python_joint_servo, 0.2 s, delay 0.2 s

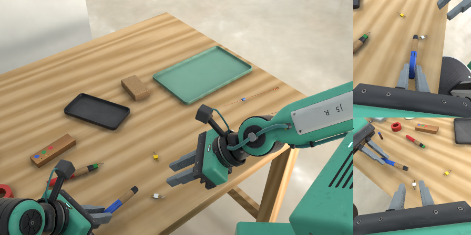R joints 159 -6 -113 115 22 5 -46, 297 268 92, 8 76 -65, 99 -10 0, 30. L joints 98 140 -62 142 139 -77 147, 220 413 49, 53 -46 -71, -66 -76 0, 13. Torso joints 305. Camera -198 248 706, 73 2 -68, 3 -100 0
right.servo_j([2.782, -0.097, -1.965, 2.013, 0.375, 0.089, -0.796])
right.gripper.move(0.030)
left.servo_j([1.708, 2.440, -1.077, 2.470, 2.418, -1.348, 2.574])
left.gripper.move(0.013)
torso.move(0.305)

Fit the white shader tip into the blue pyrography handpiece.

right.servo_j([2.719, -0.211, -1.958, 1.948, 0.370, 0.020, -0.804])
left.servo_j([1.475, 2.258, -0.749, 2.443, 2.356, -1.198, 2.964])
left.gripper.move(0.000)
